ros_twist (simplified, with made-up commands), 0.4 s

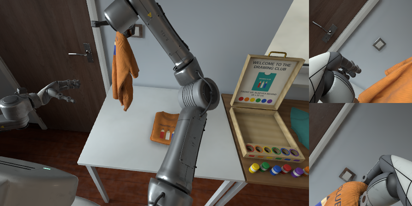R 722 -23 574, 48 7 -87, 87 11 49, 0, tips 17 40 136, 27 54 136, 8 57 137, -11 52 132. L 580 202 339, 28 -94 -22, -96 -28 -1, 104, tips 9 10 133, 25 -112 135, 6 -113 135, -11 -113 131. Base. Camera 25 -223 863, 71 7 -70, 13 -99 4

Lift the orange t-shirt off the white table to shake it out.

right_twist: {linear: {x: -0.001, y: 0.000, z: 0.014}, angular: {x: 0.00, y: -0.03, z: 0.00}}
right_gripper: {position: 0.000}
right_thumb: {thumb_x: 0.000, thumb_y: 0.000, thumb_z: 0.000}
right_index: {index_x: 0.000, index_y: 0.000, index_z: 0.000}
right_middle: {middle_x: 0.000, middle_y: 0.000, middle_z: 0.000}
right_ring: {ring_x: 0.000, ring_y: 0.000, ring_z: 0.000}
left_twist: {linear: {x: 0.002, y: 0.008, z: 0.001}, angular: {x: -0.06, y: -0.01, z: 0.02}}
left_gripper: {position: 0.104}
left_thumb: {thumb_x: 0.000, thumb_y: 0.000, thumb_z: 0.000}
left_index: {index_x: 0.000, index_y: 0.000, index_z: 0.000}
left_middle: {middle_x: 0.000, middle_y: 0.000, middle_z: 0.000}
left_ring: {ring_x: 0.000, ring_y: 0.000, ring_z: 0.000}
cmd_vel: {linear: {x: 0.000, y: 0.000}, angular: {z: 0.000}}
